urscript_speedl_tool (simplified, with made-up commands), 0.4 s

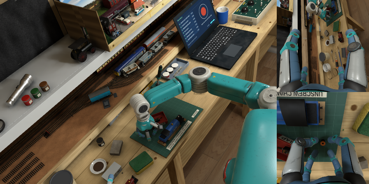R -165 1048 797, 0 100 0, -99 0 -12, 35, tips 0 -24 123, 25 0 123, 0 25 123, -25 0 123. L -245 742 349, -7 52 85, 93 34 -14, 126, tips 0 73 123, 73 0 123, 0 -73 123, -73 0 123. Base. Camera 1090, -14 68 72, 98 20 0

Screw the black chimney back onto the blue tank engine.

right: speedl(in_tool([0.000, -0.001, 0.037, 0.00, 0.00, 0.00]), a=5)
right: rq_move(210)
right: set_thumb([0.000, 0.009, -0.004])
right: set_index([-0.009, 0.000, -0.003])
right: set_middle([0.000, -0.009, -0.003])
right: set_ring([0.009, 0.000, -0.003])
left: speedl(in_tool([0.000, 0.000, 0.000, 0.00, 0.00, 0.00]), a=5)
left: rq_move(0)
left: set_thumb([0.000, 0.000, 0.000])
left: set_index([0.000, 0.000, 0.000])
left: set_middle([0.000, 0.000, 0.000])
left: set_ring([0.000, 0.000, 0.000])
set_base([0.000, 0.000, 0.000])
